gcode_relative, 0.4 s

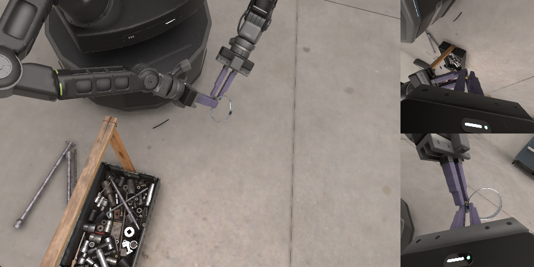R 447 58 260, 35 71 -61, 87 0 50, 13. L 434 85 265, 35 -71 -61, 75 60 -27, 12. Camera 794 -324 1178, -27 29 -92, 54 84 11

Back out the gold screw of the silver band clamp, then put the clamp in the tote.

T1 G91 G1 X0.0 Y0.0 Z0.0 A0.0 B0.0 C0.0 S0.0
T2 G91 G1 X0.4 Y0.3 Z0.2 A0.0 B-0.2 C-0.2 S0.0
